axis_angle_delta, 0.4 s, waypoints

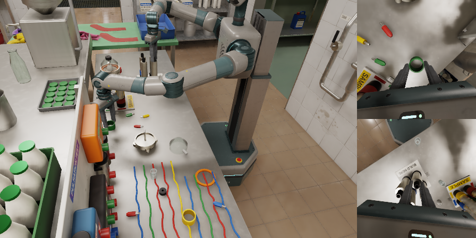R 539 -114 186, 0 0 -100, 49 87 0, 25. L 784 350 40, 0 0 -100, 55 83 0, 51. Base. Camera 531 1359 888, -9 -77 -64, -100 9 4

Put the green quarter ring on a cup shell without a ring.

right position: 2.7 -1.7 6.0; rotation: 0.00 -0.03 -1.00 5.5
left position: -3.2 -3.8 7.1; rotation: 0.77 -0.42 0.48 0.1; gripper: 4.7
base: 0.0 0.0 0.0
